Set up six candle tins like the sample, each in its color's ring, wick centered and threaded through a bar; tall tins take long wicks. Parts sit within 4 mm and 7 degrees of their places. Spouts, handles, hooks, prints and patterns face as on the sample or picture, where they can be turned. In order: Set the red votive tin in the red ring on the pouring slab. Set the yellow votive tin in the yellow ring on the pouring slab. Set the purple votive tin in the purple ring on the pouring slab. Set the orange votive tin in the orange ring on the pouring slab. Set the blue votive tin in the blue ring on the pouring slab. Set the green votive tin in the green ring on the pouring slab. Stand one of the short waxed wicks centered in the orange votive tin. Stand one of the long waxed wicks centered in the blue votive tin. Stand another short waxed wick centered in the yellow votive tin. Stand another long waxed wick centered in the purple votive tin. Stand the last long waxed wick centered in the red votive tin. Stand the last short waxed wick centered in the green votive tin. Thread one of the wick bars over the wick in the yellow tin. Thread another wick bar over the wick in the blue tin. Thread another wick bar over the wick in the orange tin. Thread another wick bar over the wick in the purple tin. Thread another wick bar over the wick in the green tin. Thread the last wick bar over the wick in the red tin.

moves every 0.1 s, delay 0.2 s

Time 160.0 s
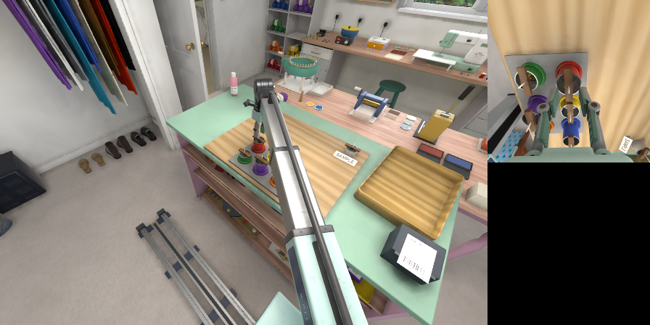C547 R520649437500600500569500573036e523596413

R500474500500500500540
R500485500500500500540
R500492500500500500538
hold
hold
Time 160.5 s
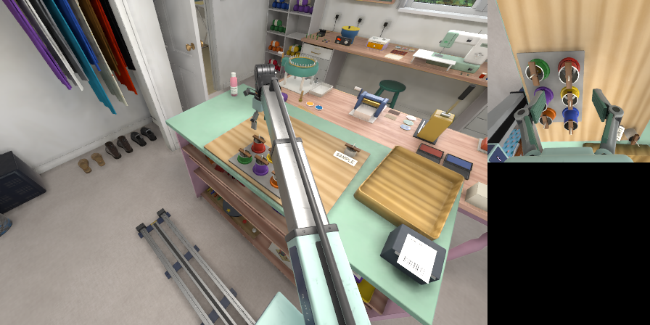C547 R520635438500600500569500573083e523584413

hold
hold
hold
hold
hold
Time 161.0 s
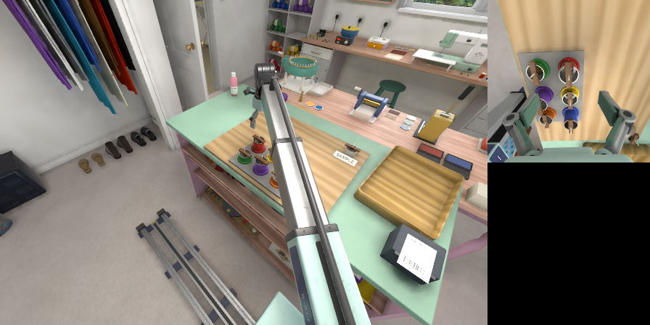C547 R520634438500600500569500573096e523583413

hold
hold
hold
hold
hold
